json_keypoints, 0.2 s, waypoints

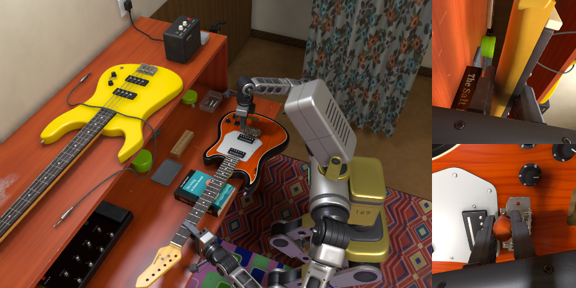R 371 -383 98, 2 5 -100, -14 -99 -5, 17. L 518 145 85, 78 -63 -1, -3 -5 100, 22. Base. Camera 263 916 1368, 12 -67 -73, -99 -15 -3
{"right": {"points": [368.8, -388.8, 218.0, 374.1, -364.4, 99.1, 368.8, -401.4, 97.2]}, "left": {"points": [424.5, 220.0, 86.9, 517.5, 143.7, 106.4, 518.6, 145.9, 64.3]}, "base": [0.0, 0.0, 0.000]}

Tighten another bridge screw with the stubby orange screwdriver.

{"right": {"points": [367.8, -392.0, 215.0, 379.3, -374.0, 95.9, 360.5, -397.2, 94.4]}, "left": {"points": [424.6, 220.2, 82.8, 517.8, 144.5, 91.3, 518.3, 145.5, 71.4]}, "base": [-0.2, 0.0, 0.000]}
